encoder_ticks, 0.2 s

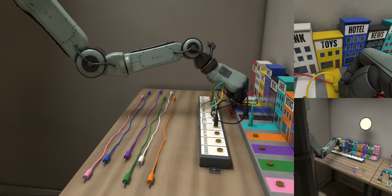R joints 26 31 72 -11 -57 61, 771 -335 44, 51 16 -84, 28 -96 -1, 0, tips 16 53 146, 23 62 149, 8 54 75, -14 52 67. Torso joints 541. Base. Camera 14 -1022 330, 46 84 -28, 88 -48 -1
2343,2403,2867,1926,1397,2743,0,16,53,146,23,62,149,8,54,75,-14,52,67,541,0,0,2048

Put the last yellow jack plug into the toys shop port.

2340,2406,2862,1926,1396,2745,0,22,66,142,26,45,142,8,54,76,-14,51,68,541,0,0,2048
